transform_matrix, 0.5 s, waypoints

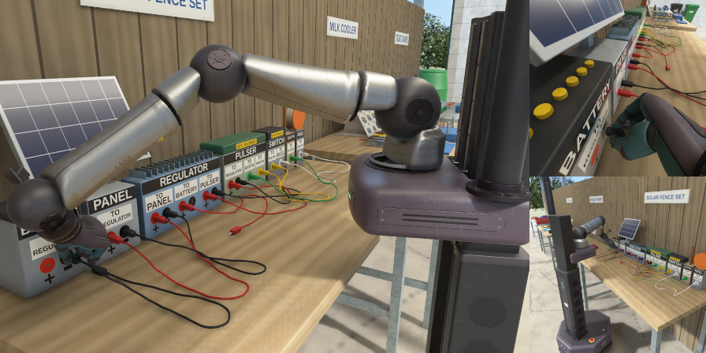R 678 155 59, 51 -21 -83, -38 -93 0, 0, tips 13 37 123, 16 60 125, 7 45 63, -10 43 56, -22 42 51. Base. Camera 175 799 425, 18 -94 -27, -98 -19 0
matrix: 0.773 -0.378 0.510 0.678 -0.316 -0.926 -0.208 0.155 0.550 0.000 -0.835 0.059; gripper: 0.000; thumb: 0.013 0.037 0.123; index: 0.016 0.060 0.125; middle: 0.007 0.045 0.063; ring: -0.010 0.043 0.056; little: -0.022 0.042 0.051
base: 0.000 0.000 0.000

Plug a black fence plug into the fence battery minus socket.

matrix: 0.770 -0.375 0.516 0.686 -0.313 -0.927 -0.206 0.153 0.556 -0.003 -0.831 0.060; thumb: 0.019 0.056 0.116; index: 0.019 0.040 0.117; ring: -0.010 0.044 0.056
